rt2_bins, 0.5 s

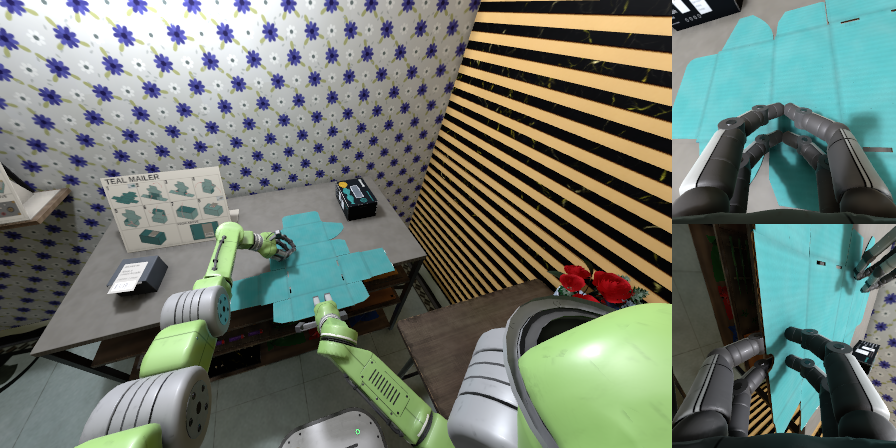R 446 -74 821, 71 0 -71, 71 0 71, 4, tips 18 -11 143, 18 9 146, -18 8 145, -18 -8 146. L 707 -3 827, 19 -67 -71, -96 0 -26, 0, tips 18 6 146, 18 -7 146, -18 -7 146, -18 5 144. Base. Camera 108 -23 1528, 69 -20 -70, -28 -96 0

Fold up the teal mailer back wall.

0 154 128 195 128 152 127 255 128 128 128 128 130 130 128 130 130 128 130 127 128 128 128 128 128 128 254 128 128 128 128 128 128 128 128 128 128 128 128 128 128 128
